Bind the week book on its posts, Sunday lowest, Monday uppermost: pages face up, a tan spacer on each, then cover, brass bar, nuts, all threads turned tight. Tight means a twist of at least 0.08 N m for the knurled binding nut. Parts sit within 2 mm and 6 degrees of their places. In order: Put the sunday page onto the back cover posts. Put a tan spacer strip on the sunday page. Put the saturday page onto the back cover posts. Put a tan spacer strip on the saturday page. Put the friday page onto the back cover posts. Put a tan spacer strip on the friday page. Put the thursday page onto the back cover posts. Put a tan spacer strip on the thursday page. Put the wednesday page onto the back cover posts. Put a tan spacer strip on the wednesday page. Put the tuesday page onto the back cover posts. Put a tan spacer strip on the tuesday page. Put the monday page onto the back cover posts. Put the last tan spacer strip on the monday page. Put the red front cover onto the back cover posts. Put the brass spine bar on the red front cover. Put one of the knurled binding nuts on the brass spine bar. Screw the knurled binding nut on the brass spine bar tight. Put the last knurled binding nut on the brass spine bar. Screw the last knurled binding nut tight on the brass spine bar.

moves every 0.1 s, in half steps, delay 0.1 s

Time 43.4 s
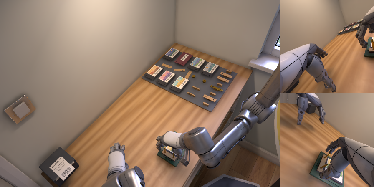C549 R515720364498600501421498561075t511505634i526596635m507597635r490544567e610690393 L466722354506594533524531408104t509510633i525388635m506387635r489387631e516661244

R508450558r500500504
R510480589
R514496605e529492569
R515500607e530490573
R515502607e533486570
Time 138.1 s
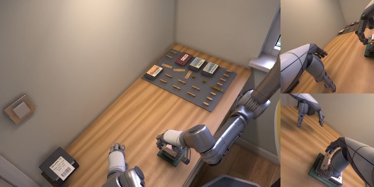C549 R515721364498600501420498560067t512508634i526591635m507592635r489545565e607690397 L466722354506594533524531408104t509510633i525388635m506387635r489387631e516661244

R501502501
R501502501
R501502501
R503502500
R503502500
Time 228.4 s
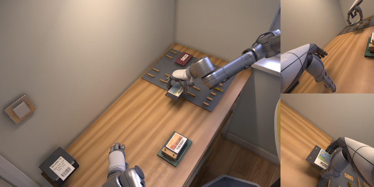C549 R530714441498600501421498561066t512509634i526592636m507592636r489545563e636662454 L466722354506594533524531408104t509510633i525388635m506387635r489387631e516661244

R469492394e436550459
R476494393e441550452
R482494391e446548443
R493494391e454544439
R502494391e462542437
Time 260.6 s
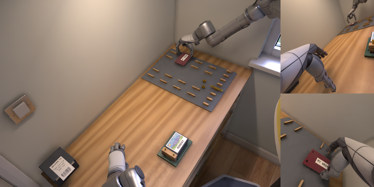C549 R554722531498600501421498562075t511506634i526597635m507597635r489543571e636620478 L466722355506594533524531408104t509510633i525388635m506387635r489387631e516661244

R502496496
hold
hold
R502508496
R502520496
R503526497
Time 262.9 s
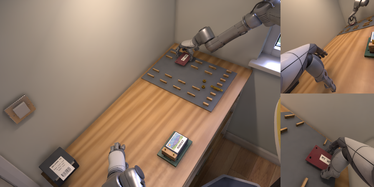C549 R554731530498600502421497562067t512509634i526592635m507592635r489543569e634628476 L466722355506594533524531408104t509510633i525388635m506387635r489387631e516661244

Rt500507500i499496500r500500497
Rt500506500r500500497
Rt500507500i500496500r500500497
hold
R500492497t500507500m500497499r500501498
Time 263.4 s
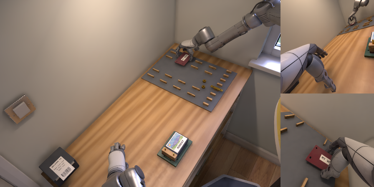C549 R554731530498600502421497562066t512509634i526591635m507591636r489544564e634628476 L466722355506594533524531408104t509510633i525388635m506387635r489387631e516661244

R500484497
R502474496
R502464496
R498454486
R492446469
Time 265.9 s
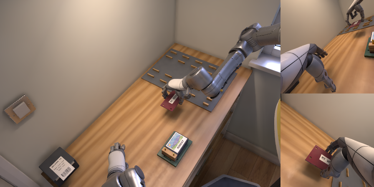C549 R525713421498600502421497561066t512509634i526591635m507591635r489545562e617656461 L466722354506594533524531408104t509510633i525388635m506387635r489387631e516661244

R500494392t500507500e455558446
R507494394499498499500t500507500e458554441
R511496393t500507500e461552435
R513496394t500507500e461550432
R511496401t500507500e462544431
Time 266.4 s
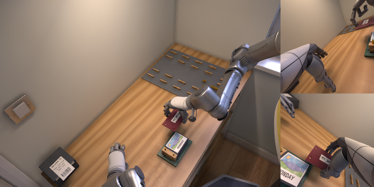C549 R527712395498600501420498561066t512509634i526591635m507591635r489545562e607671444 L466722354506594533524531408104t509510633i525388635m506387635r489387631e516661244

R508500413t500507500e466538435
R505508429t500507500e475528447
R500518450t500507500e483518461
R497520470t500507500e488510476
R498518483t500507500
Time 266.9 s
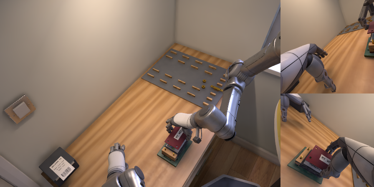C549 R527715378498600502420498560066t512509634i526591635m507591635r489545562e601678431 L466722354506594533524531408104t509510633i525388635m506387635r489387631e516661244

R499512493t500507500
R499508496t500507500
R500504497t500507500
Rt500507500
R503500500t500507500
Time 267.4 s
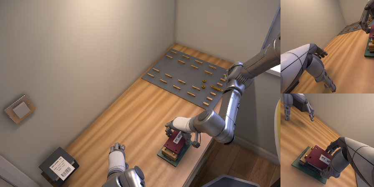C549 R526717377498600501420498560066t512509634i526591635m507591635r489545562e601679430 L466722354506594533524531408104t509510633i525388635m506387635r489387631e516661244

Rt500507500
Rt500507500
Rt500507500
Rt500507500
R503498503t500507500
Rt500507500
Rt500507500
Rt500507500
Rt500507500
Rt500507500
R497498497t499507500
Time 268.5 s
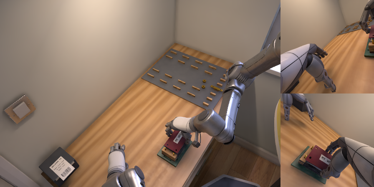C549 R526717377498600501420498560066t512509634i526591635m507591635r489545562e601679430 L466722354506594533524531408104t509510633i525388635m506387635r489387631e516661244

R493498493t499507500
R493498490501502501500t499507500
R493500490t499507500i500497500
R495502491t499507500
R497502494t499507500
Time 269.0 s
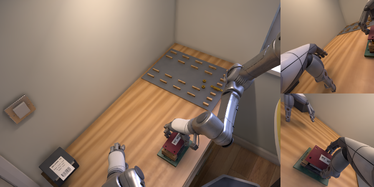C549 R524718375498600502421497561066t512509634i526591635m507591635r489545562e599679427 L466722354506594533524531408104t509510633i525388635m506387635r489387631e516661244

R500502497t499507500
R501504499t499507500
R501502499t499507500
R500500500t499507500
R500500503t499507500
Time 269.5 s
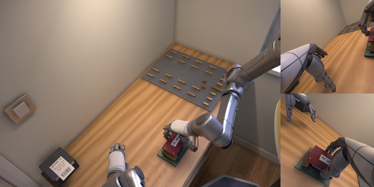C549 R523719374498600502421497561066t512509634i526591635m507591635r489545562e599680427 L466722354506594533524531408104t509510633i525388635m506387635r489387631e516661244

R503500503t500507500
R504500502t500507500m500497500
R506500500t500507500
R504502499t500507500
R501502499t500507500
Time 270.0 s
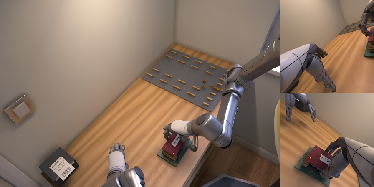C549 R524719374498600502421497561066t512509634i526591635m507591635r489545562e599680427 L466722354506594533524531408104t509510633i525388635m506387635r489387631e516661244

R500502500t500507500
Rt500507500
Rt500507500
Rt500507500
Rt500507500
Rt500507500
R501498499t500507500
R501500501t500507500
R503500503t500507500
R504500502t500507500
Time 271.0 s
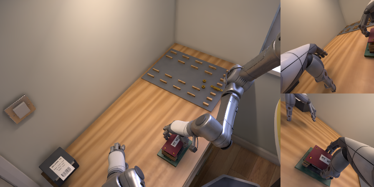C549 R523720375498600502421497561066t512509634i526591635m507591635r489545562e599680427 L466722354506594533524531408104t509510633i525388635m506387635r489387631e516661244

R504500499t500507500
R504502499t500507500
R501502499t500507500
R500502500t500507500
Rt500507500
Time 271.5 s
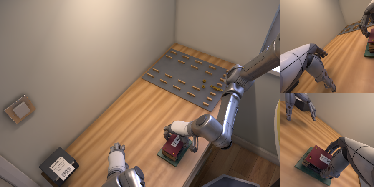C549 R524721374498600502421497561066t512509634i526591635m507591635r489545562e599680427 L466722354506594533524531408104t509510633i525388635m506387635r489387631e516661244

R503502500t500507500
Rt500507500
R503502500t500507500e493498504
R503504500t500507500
R501504501t500507500
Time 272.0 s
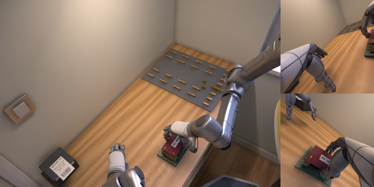C549 R524722374498600502421497561066t512509634i526591635m507591635r489545562e599680427 L466722354506594533524531408104t509510633i525388635m506387635r489387631e516661244

R501504501t500507500
Rt500507500
R503500500t500507500
Rt500507500
Rt500507500
Rt500505500m500498500
Rt500502500i500499500m500499500
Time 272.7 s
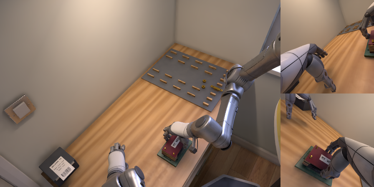C549 R524723374498600502421497561066t512509634i526591635m507592635r489545562e599680427 L466722354506594533524531408104t509510633i525388635m506387635r489387631e516661244

R503496500t500499500i500501500m500501500
R503494500
R501494499t500499500i500501500m500501500
R501490499t500499500i500501500m500501500
R501484501t500497500i500503500m500503500
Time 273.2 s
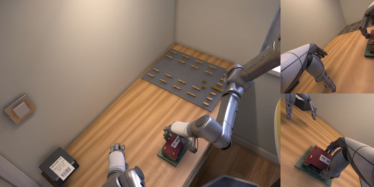C549 R524722374498600502421497561069t511507634i526592635m507593635r489545562e599680427 L466722354506594533524531408104t509510633i525388635m506387635r489387631e516661244

R501476501t500498500i500504500m500504500r500499502
R503468500t500499500r500499505
R503464500r500499506
R501464499r500499506e484494501
R501476499
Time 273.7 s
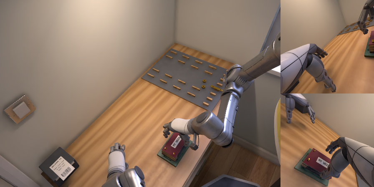C549 R524714374498600502421497561075t511505634i526596635m507597635r489544568e597679427 L466722354506594533524531408104t509510633i525388635m506387635r489387631e516661244

R501492501
Rr500500501
hold
Rr500500501
Rt500498500i499503500m500494499
Rt499494501i496508501m498476490
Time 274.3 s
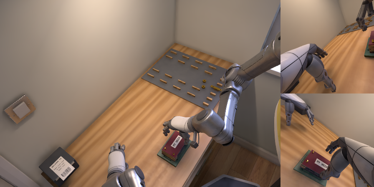C549 R524712374498600502421497561075t511505634i526597635m507595635r489543571e597679427 L466722354506594533524531408104t509510633i525388635m506387635r489387631e516661244

Rt498489500i493512500m499455467
R503498500t498488499i493511499m500460452
Rt499492498i495507498m502479459
Ri497503499
Rm500499493
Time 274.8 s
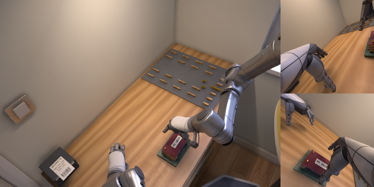C549 R524712374498600502421497561072t509491633i517611635m507547582r489543571e597679427 L466722354506594533524531408104t509510633i525388635m506387635r489387631e516661244

Rm500500498
R503498503t501504501i500498501
R508500517t501508501i500495501
R515502536t502510501i500491501
R522502559t502510500i500492500e534480550
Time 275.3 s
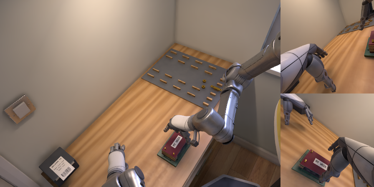C549 R525713378498600502421497561061t510498634i517603637m507547580r489543571e600678430 L466722354506594533524531408104t509510633i525388635m506387635r489387631e516661244

R528504579499502499500t501503500i500495499e546470566
R533506593t501503500i500497498e557462575
R535506599t501505500i500502500e564454577
R537504600t501520499i500488501m500500498r500500498e569448575
R537504600t500501500i500498500m500499500r499500500e567442571
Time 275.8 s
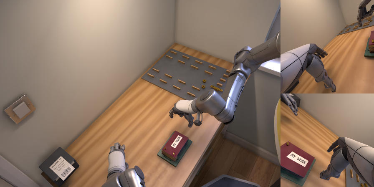C549 R533714403499600501421498562046t512510634i516597637m507547580r489544571e616667450 L466722354506594533524531408104t509510633i525388635m506387635r489387631e516661244

R541506599t500506500i500493500m500500499r500500499e569436567
R544506596t499491500i500505499m500500501r500500501e570430560
R548504595e569426553
R554504592e569422547
R560506587e570420539
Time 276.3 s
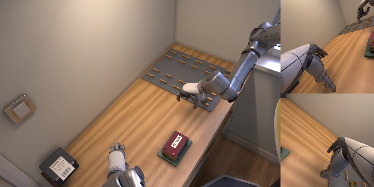C549 R545716429499600501421498562049t511506634i517596636m507547580r489543571e635648466 L466722354506594533524531408104t509510633i525388635m506387635r489387631e516661244

R567506583e568418532
R574504576e567418525
R582504566e563418517
R589504556e559420510
R593504549e555422506
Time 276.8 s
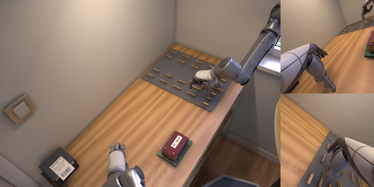C549 R566718449499600501421498562050t511506634i517597636m507547580r489543571e654625472 L466722355506594533524531408104t509510633i525388635m506387635r489387631e516661245

R595504545e548426501
R591504541
R577508535
R560510526
R536512515
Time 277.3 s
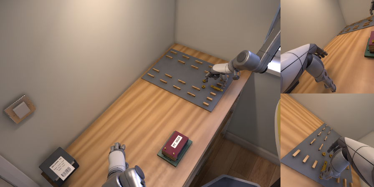C549 R588720459498600501421498562050t511506634i517597636m507547580r489543571e664609471 L467722355506594533524531408104t509510633i525388635m506387635r489387631e516661244

R520516506
R507510502
R504502499
hold
hold
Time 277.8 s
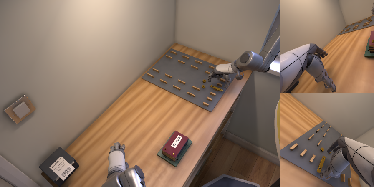C549 R590722461499600501421498562050t511506634i517597636m507547580r489543571e666609470 L466722355506594533524531408104t509510633i525388635m506387635r489387631e516661245

hold
hold
R499498496
hold
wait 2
R501508499500502500500
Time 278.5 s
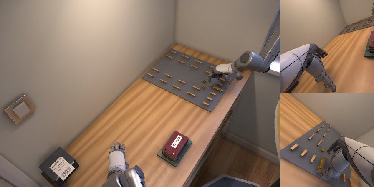C549 R590722460499600501421498562050t511506634i517597636m507547580r489543571e666610470 L466722355506594533524531408104t509510633i525388635m506387635r489387631e516661245

R503518497
R503526497
R503528500
R501522499e494522497
R500516497
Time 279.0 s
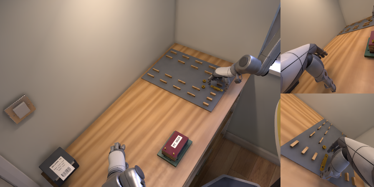C549 R590729460499600501422498563050t511506634i517597636m507547580r489543571e666616468 L467722355506594533524531408104t509510633i525388635m506387635r489387631e516661245

R501510499
R503506497
hold
hold
hold
Rt501502500i500498500
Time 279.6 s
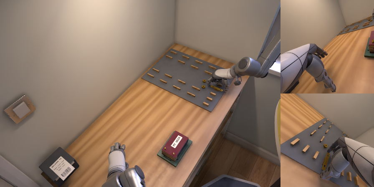C549 R590731460499600501422498563049t511506634i517596636m507547580r489543571e666618468 L466722355506594533524531408104t509510633i525388635m506387635r489387631e516661245

Rt501504500i500496500
hold
Rt501504500i500496500
Rt501504500i500496500
Rt500502500i500499500
Rt500506500i500495500m500500497r500500498
Rt500506500r500500497
Rt500506500i500494500m500500496r500500497
Rt500506500m500500497r500500497
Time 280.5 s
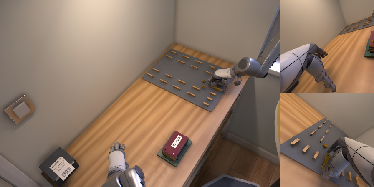C549 R590731460499600501422498563043t512510634i516593636m507547577r489544569e666618468 L466722355506594533524531408104t509510633i525388635m506387635r489387631e516661245

Rt500506500i500494500m500500497r500500497
Rt500506500m500500497r500500497
hold
R501494499t500506500m500500497r500501498
R501486499t500506500m500501498r500501498
